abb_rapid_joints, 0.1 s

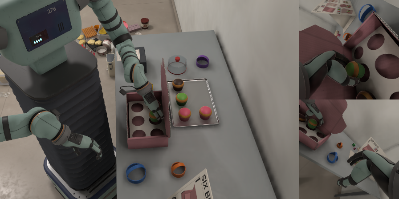R joints 53 65 -68 120 59 -53 56, 436 -149 1011, 6 5 -100, 80 60 7, 55, tips 13 5 105, 18 73 106, 3 73 106. L joints 5 20 -26 112 21 -89 42, 409 197 888, 5 25 -97, -98 21 0, 42, tips 13 -10 105, 17 -64 105, 3 -64 105. Torso joints 377. Base. Camera 969 -377 1880, -48 46 -75, 71 71 -2
T_ROB_R: MoveAbsJ [52.8,64.5,-68.1,119.6,58.6,-52.9,56.2], vmax, fine, tool0;
T_ROB_R: g_MoveTo 55.2;
T_ROB_R: Set_thumb [12.6,5.3,105.0];
T_ROB_R: Set_index [17.7,73.0,105.6];
T_ROB_R: Set_middle [3.5,73.3,105.8];
T_ROB_L: MoveAbsJ [4.8,20.1,-25.8,112.1,21.2,-88.7,42.2], vmax, fine, tool0;
T_ROB_L: g_MoveTo 41.6;
T_ROB_L: Set_thumb [12.9,-10.0,104.5];
T_ROB_L: Set_index [17.1,-64.3,105.4];
T_ROB_L: Set_middle [3.5,-64.0,105.4];
Set_torso [377.3];
Set_base [0.0,0.0,0.0];

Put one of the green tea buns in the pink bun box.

T_ROB_R: MoveAbsJ [52.8,64.6,-68.0,119.6,58.6,-52.9,56.2], vmax, fine, tool0;
T_ROB_R: g_MoveTo 55.3;
T_ROB_R: Set_thumb [12.7,5.1,105.0];
T_ROB_R: Set_index [17.7,73.2,105.6];
T_ROB_R: Set_middle [3.5,73.5,105.9];
T_ROB_L: MoveAbsJ [4.5,20.7,-27.3,108.1,18.2,-83.0,42.0], vmax, fine, tool0;
T_ROB_L: g_MoveTo 26.6;
T_ROB_L: Set_thumb [12.9,-16.3,104.2];
T_ROB_L: Set_index [17.0,-60.6,105.0];
T_ROB_L: Set_middle [3.5,-61.6,104.9];
Set_base [0.0,0.1,0.0];
